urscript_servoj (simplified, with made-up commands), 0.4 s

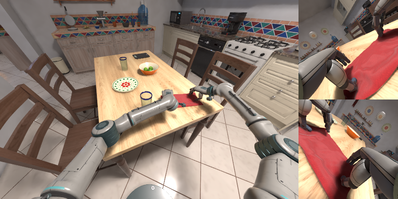R joints 71 59 112 63 -55 -54 -28, 696 -364 22, 22 14 -97, 82 50 26, 46, tips 14 18 121, 21 80 123, 4 80 123, -13 80 119, -28 82 106. L joints 72 -2 101 66 -8 74 -130, 680 -169 27, 42 -7 -91, -90 13 -42, 53, tips 16 -12 119, 21 -80 123, 4 -80 123, -13 -80 119, -28 -81 106. Torso joints 649. Camera 131 -2 540, 73 -3 -69, -4 -100 0
right: servoj([1.2344, 1.0219, 1.9510, 1.0940, -0.9537, -0.9460, -0.4882])
right: rq_move(128)
right: set_thumb([0.014, 0.018, 0.121])
right: set_index([0.021, 0.080, 0.123])
right: set_middle([0.004, 0.080, 0.123])
right: set_ring([-0.013, 0.080, 0.119])
right: set_little([-0.028, 0.082, 0.106])
left: servoj([1.2592, -0.0396, 1.7621, 1.1466, -0.1398, 1.2904, -2.2682])
left: rq_move(110)
left: set_thumb([0.016, -0.012, 0.119])
left: set_index([0.021, -0.080, 0.123])
left: set_middle([0.004, -0.080, 0.123])
left: set_ring([-0.013, -0.080, 0.119])
left: set_little([-0.028, -0.081, 0.106])
set_torso([0.649])

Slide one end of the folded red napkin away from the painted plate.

right: servoj([1.2189, 1.2776, 1.8405, 1.5071, -1.1623, -0.7277, -0.2088])
right: rq_move(103)
right: set_thumb([0.017, 0.009, 0.122])
left: servoj([1.2496, -0.0376, 1.8028, 1.0509, -0.0257, 1.0801, -2.3337])
left: rq_move(98)
left: set_thumb([0.014, -0.008, 0.119])
left: set_ring([-0.013, -0.081, 0.119])
